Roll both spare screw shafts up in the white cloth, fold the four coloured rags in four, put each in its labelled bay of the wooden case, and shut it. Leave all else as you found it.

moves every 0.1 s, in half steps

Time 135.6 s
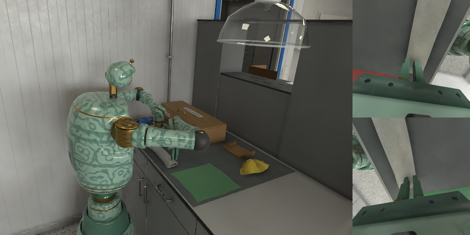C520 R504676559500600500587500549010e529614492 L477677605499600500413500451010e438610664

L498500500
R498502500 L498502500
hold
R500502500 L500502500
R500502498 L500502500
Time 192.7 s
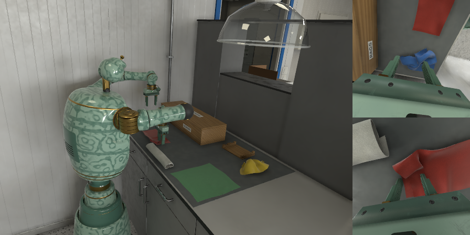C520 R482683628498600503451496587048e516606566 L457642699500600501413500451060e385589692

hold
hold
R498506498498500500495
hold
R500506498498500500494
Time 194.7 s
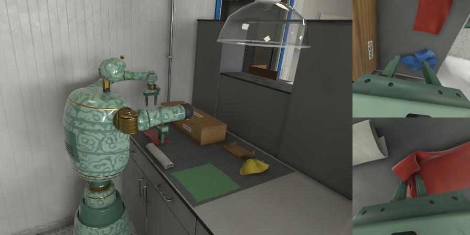C520 R481683628499600504451496587023e516606566 L457642699500600501413500451060e385589692

R502506494
R502506494498500500494
hold
R500508496498500500496
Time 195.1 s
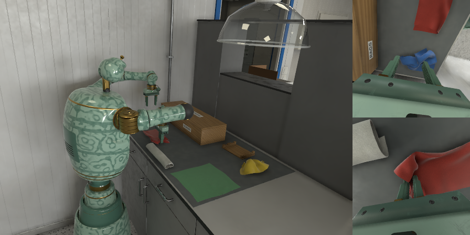C520 R481683628498600504451496587005e516606566 L457642699500600501413500451060e385589692

hold
R502506494498500498495
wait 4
R500508496
hold
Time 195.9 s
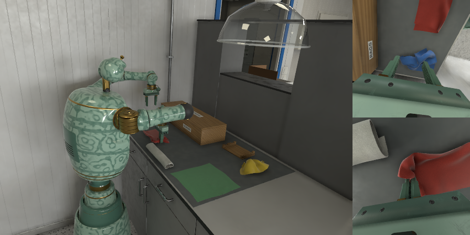C520 R481683628499600504451496587002e516605566 L457642699500600501413500451060e385589692

hold
hold
R502492496
R506480492
R508464490498502502500
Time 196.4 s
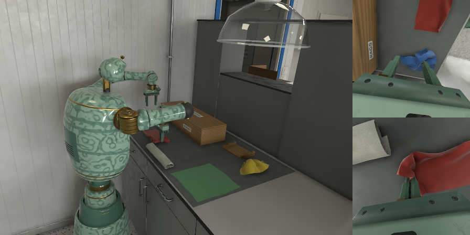C520 R482680627499600503451497587002e516604565 L457642699500600501413500451060e385589692

R508452488
R510444488498500500500
R514440486
R514440484496500500500
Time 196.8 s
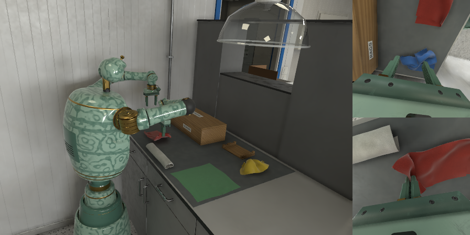C520 R485668625498600502452497587002e517597561 L457642699500600501413500451060e385589692

R514438484
R516438484498500498500
R516440482498500498500
R516440480496500498500
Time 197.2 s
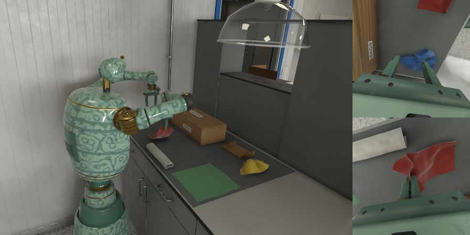C520 R488655621499600501452499587002e518589556 L457642699500600501413500451060e385589692

R518440478
R518442478
R516444478498500500500
R516442478
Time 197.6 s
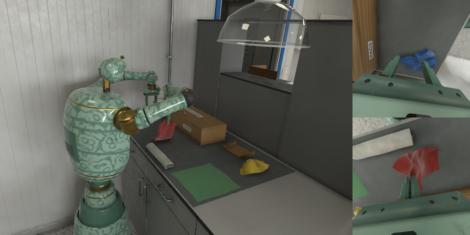C520 R492642616499600499451500587002e517582549 L457642699500600501413500451060e385589692

R518442478
R520442476
R520444474
R518444474
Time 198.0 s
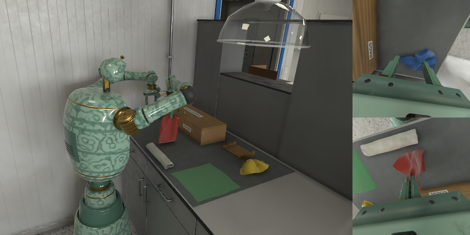C520 R496630611499600499451500587002e516576542 L457642699500600501413500451060e385589692

R518446474
R516452476
R514460478
R512472484
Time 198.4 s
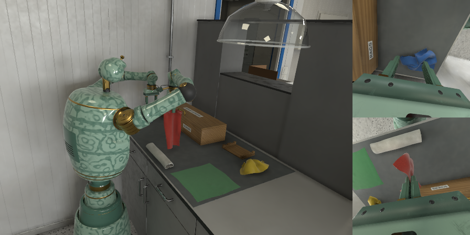C520 R500620606500600499452500587002e515571536 L457642699500600501413500451060e385589692

R508480490
hold
R500496498
hold
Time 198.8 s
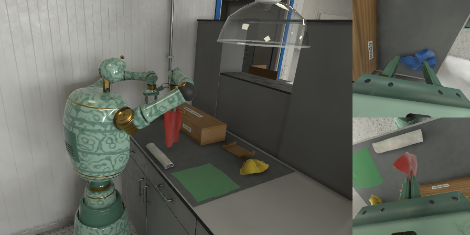C520 R500619605500600499451501587002e514570535 L457642699500600501413500451060e385589692

hold
hold
hold
hold
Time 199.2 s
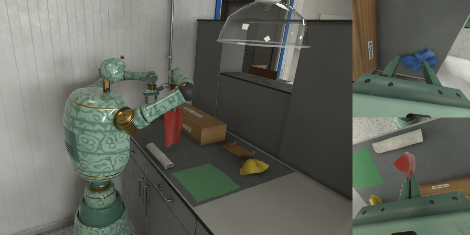C520 R500619605500600499451501587002e514570535 L457642699500600501413500451060e385589692

hold
hold
hold
hold
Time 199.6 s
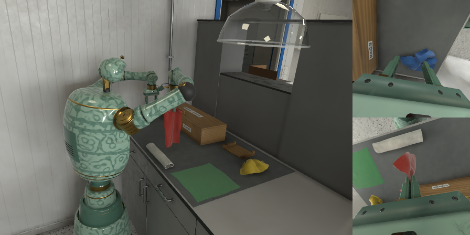C520 R500619605500600499451501587002e514570535 L457642699500600501413500451060e385589692

R508498484
R518498468
R526498456
R529498450
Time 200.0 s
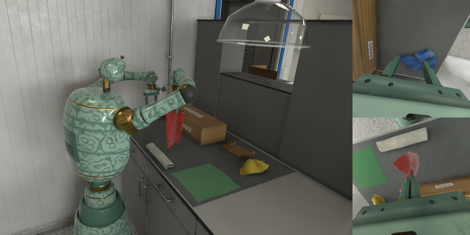C520 R505618598499600499451500587002e515571529 L457642699500600501413500451060e385589692

R529498452
R526500458
R520500468500500498500
R514498476
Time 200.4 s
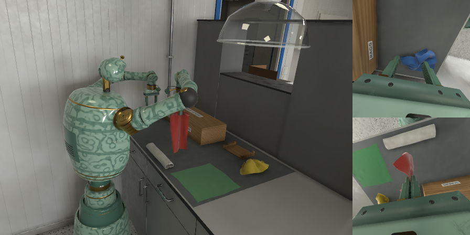C520 R510618590500600500451500587002e515573519 L457642699500600501413500451060e385589692

R508500488500500500500
R502504498
R494518510
R486532522
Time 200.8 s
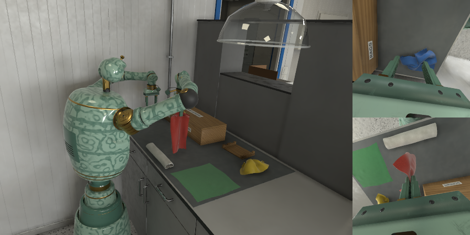C520 R510621590500600499452501587002e516574518 L457642699500600501413500451060e385589692

R482536528500500498500
R482532528498500498500
R482530528498500498500
R482528528498500498500
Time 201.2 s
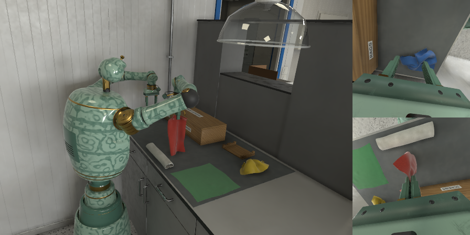C520 R507628596501600498451502587002e517576526 L457642699500600501413500451060e385589692

R482526528498500498500
R482526530498500498500
R480526530496500498500
R480524532496500498500
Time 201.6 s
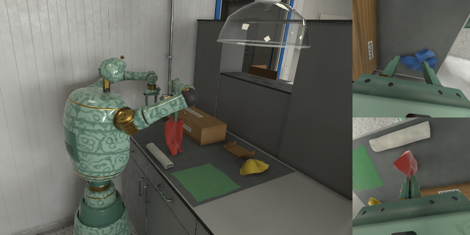C520 R503634603503600495451505587002e518577535 L457642699500600501413500451060e385589692

R482524532496500498500
R482526530498500498500
R482526528498500498500
R482526528498500498500
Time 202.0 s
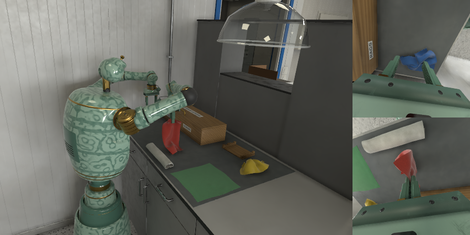C520 R499640610504600492452509587002e517578544 L457642699500600501413500451060e385589692

R482526528498500498500
R482528528496500498500
R482526530
R482528530498500498500
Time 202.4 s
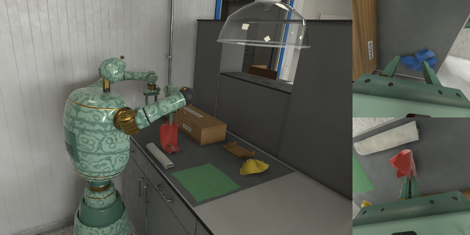C520 R495646617505599490452512587002e515581554 L457642699500600501413500451060e385589692

R484526528498500496500
R482528528
R482528528498500498500
R482528528496498498500
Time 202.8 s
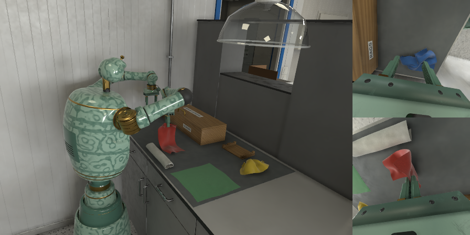C520 R491653623507599487452515587002e513584562 L457642699500600501413500451060e385589692

R482526528
R482526528498500498500
R486524524
R488520520498500498500
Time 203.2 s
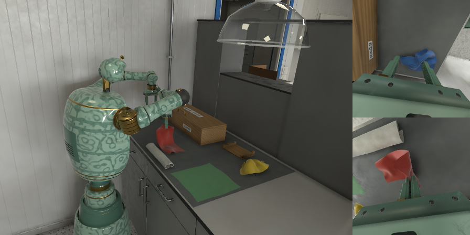C520 R488658629508599485452517586002e509587571 L457642699500600501413500451060e385589692

R490514514
R494508510
R496504504
R498502500
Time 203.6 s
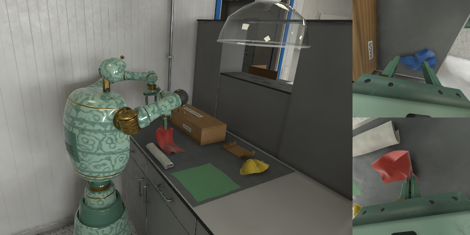C520 R487660631508598485452517586002e508589574 L457642699500600501413500451060e385589692

hold
hold
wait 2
R502496494
R506494488502500500500
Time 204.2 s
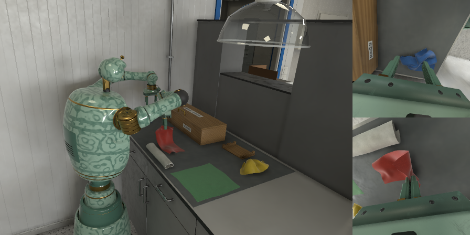C520 R487660631508598485452517586002e508589573 L457642699500600501413500451060e385589692

R510492480504500502500
R512490476506500504500
R514490472506500504500
R514494470506500504500
